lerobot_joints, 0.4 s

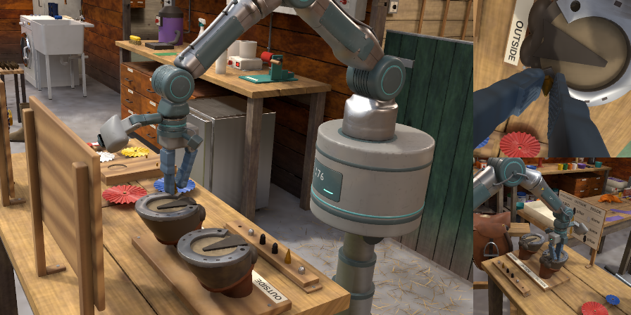R joints -9 49 83 0 49 86, 665 96 137, 0 0 -100, 98 22 0, 11. Torso joints 341. Base. Camera 1004 1180 622, -40 -85 -34, -91 40 5
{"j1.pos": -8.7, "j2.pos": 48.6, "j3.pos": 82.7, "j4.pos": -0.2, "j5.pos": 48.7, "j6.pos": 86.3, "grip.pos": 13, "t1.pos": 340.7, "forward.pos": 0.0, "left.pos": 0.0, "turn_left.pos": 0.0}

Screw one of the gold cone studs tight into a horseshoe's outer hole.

{"j1.pos": -8.5, "j2.pos": 48.5, "j3.pos": 83.0, "j4.pos": -0.8, "j5.pos": 48.6, "j6.pos": 136.2, "grip.pos": 9, "t1.pos": 340.7, "forward.pos": 0.1, "left.pos": 0.0, "turn_left.pos": 0.0}
